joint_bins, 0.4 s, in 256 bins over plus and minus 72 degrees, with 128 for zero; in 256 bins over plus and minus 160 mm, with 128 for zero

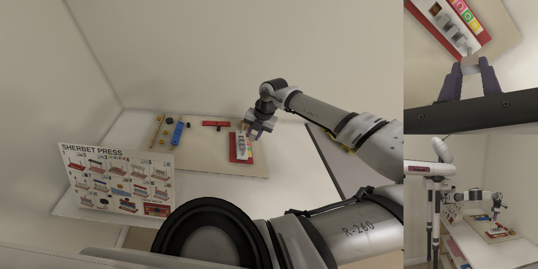R joints 78 108 -93 113 -75 81 58, 662 -165 989, 0 0 -100, -43 -90 0, 26. Torso joints 675. Base. Head 7 50. Camera 247 10 1462, 64 8 -77, 12 -99 0

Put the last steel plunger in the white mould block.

105 117 118 102 119 128 90 0 128 128 128 128 128 128
